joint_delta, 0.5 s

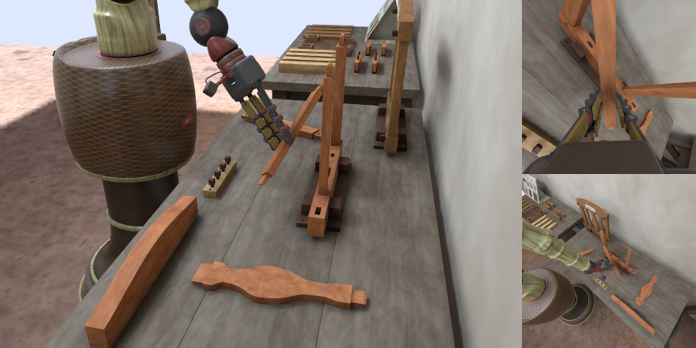R joints 26 7 50 106 -38 -22 -49, 562 -191 147, 60 -5 -80, 70 -44 56, 27. Torso joints 208. Base. Camera 893 -1063 553, -35 81 -47, 92 39 -2

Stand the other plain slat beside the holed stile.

R486506521537558271716473 B500500500
